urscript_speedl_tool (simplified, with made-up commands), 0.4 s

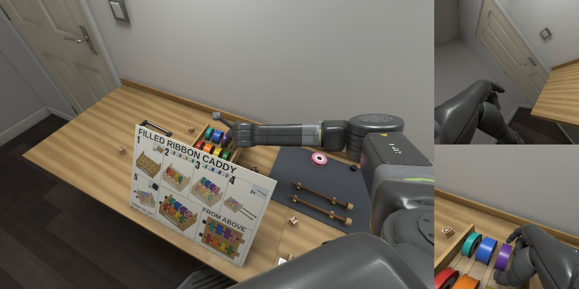R 43 603 535, -38 91 19, 45 0 90, 42, tips 15 8 124, 15 86 126, 7 43 73, -10 40 63, -22 40 56. L -622 334 172, -20 82 53, 28 57 -77, 72, tips 15 12 123, 15 -105 124, 6 -44 74, -10 -40 66, -22 -39 60. Base. Head -20 50. Camera 669, 0 77 64, 100 0 0

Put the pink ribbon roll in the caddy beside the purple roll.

right: speedl(in_tool([0.003, 0.010, -0.096, -0.04, -0.19, -0.08]), a=5)
right: rq_move(144)
right: set_thumb([0.000, 0.000, 0.000])
right: set_index([0.000, 0.000, 0.000])
right: set_middle([0.000, 0.000, 0.000])
right: set_ring([0.000, 0.000, 0.005])
right: set_little([0.002, 0.000, 0.007])
left: speedl(in_tool([0.000, 0.000, 0.000, 0.00, 0.00, 0.00]), a=5)
left: rq_move(65)
left: set_thumb([0.000, 0.000, 0.000])
left: set_index([0.000, 0.000, 0.000])
left: set_middle([0.000, 0.000, 0.000])
left: set_ring([0.000, 0.000, 0.000])
left: set_little([0.000, 0.000, 0.000])
set_base([0.000, 0.000, 0.000])
set_head([0.00, 0.00])
